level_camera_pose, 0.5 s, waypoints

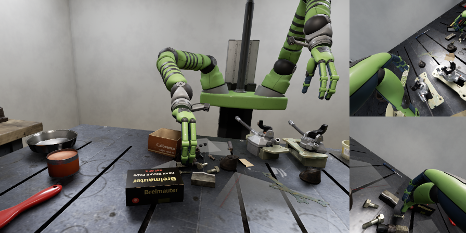R 40 233 470, 0 89 -46, -1 -46 -89, 12, tips 14 27 146, 23 54 144, 6 55 144. L 466 62 648, 0 100 0, 20 0 98, 118, tips 15 27 141, 23 -110 144, 6 -110 144. Camera 279, 1 24 97, 100 -4 0
R510558368500589454499454411012t500500500i500500500m500500500 L616516412500600500520500598118t500500500i500500500m500500500

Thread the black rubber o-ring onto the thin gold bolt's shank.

R526553390503590457506457410039t500486500i500513500m500514500
